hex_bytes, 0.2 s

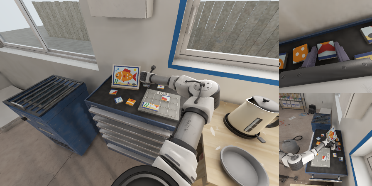R 101 487 723, 29 59 76, 93 1 -37, 50. Base. Camera 1468, 0 66 75, 100 0 0

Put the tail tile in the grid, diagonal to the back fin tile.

800800800800800800A59800800800
